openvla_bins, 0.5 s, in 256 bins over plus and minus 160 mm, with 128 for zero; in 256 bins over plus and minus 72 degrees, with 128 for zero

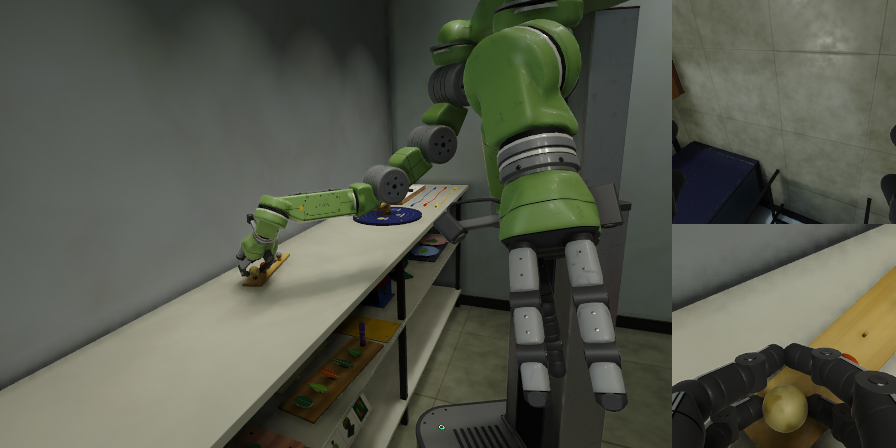R -239 118 1146, -36 58 73, 81 -20 55, 0, tips 18 -6 147, 18 7 147, -18 21 147, -18 -20 147. L 176 108 296, 5 97 -26, 53 20 83, 126, tips 18 74 147, 18 -74 147, -18 -74 147, -18 74 147. Base. Camera 437, -7 -96 -25

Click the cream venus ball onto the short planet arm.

131 104 129 128 130 128 0 128 129 127 128 127 127 128 126 127 128 130 127 128 128 128 128 128 128 255 128 128 128 128 128 128 128 128 128 128 128 128 128 128 128
